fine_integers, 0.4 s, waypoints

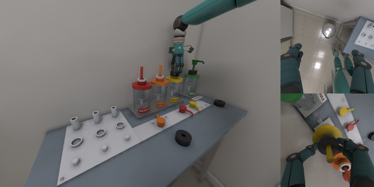R 426 -603 187, -3 2 -100, -72 70 4, 44, tips 0 -30 145, 12 32 147, -12 32 146. L 489 290 369, 0 0 -100, 0 -100 0, 126, tips 0 75 145, 12 -74 147, -12 -74 147. Base. Head -45 24. Camera 173 -65 295, 65 -64 -41, -70 -71 0
42597,-60317,18726,12157,-28688,-439,4448,0,-2997,14457,1151,3161,14653,-1151,3160,14627,48923,28997,36911,-31409,0,-5,12610,0,7515,14544,1152,-7405,14655,-1151,-7405,14655,0,0,0,-7791,4177

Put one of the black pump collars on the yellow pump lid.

42522,-60371,18608,1390,-31005,-347,2919,0,602,12857,1152,8,13552,-1151,8,13525,48956,28989,36920,-31405,-3,0,12610,0,7515,14544,1152,-7405,14655,-1151,-7405,14655,-5,-6,0,-7772,4186
